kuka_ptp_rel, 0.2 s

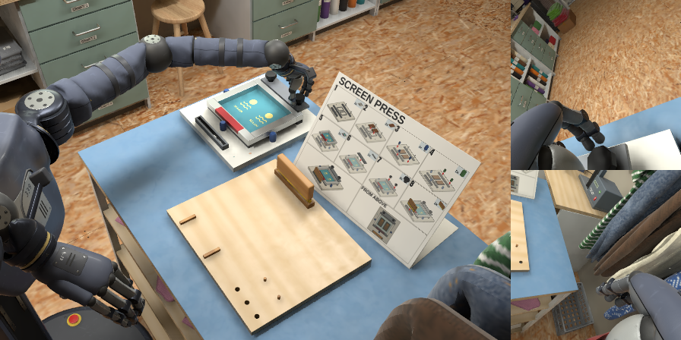R joints 121 59 -67 132 -80 105 -106, 362 -201 1199, 0 0 -100, 100 0 0, 96, tips 15 -12 123, 21 106 124, 4 106 125, -13 107 122, -28 104 102. L joints 87 64 -90 56 59 -66 59, 601 661 947, 0 0 -100, -50 -87 0, 41, tips 15 -19 125, 24 -74 125, 6 -75 126, -10 -40 62, -21 -39 57. Torso joints 661. Base. Camera 659 -585 1933, -10 68 -72, 99 15 0

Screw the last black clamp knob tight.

R: PTP_REL {A1 0.13, A2 -0.08, A3 0.06, A4 0.08, A5 0.13, A6 0.08, A7 0.17}
L: PTP_REL {A1 -0.03, A2 -0.53, A3 0.12, A4 -0.37, A5 -0.97, A6 -1.46, A7 2.79}
L: GRIP(41.0)
L: SET_ring({ring_x 0.0, ring_y 0.3, ring_z 1.5})
L: SET_little({little_x -0.5, little_y -0.1, little_z 1.3})
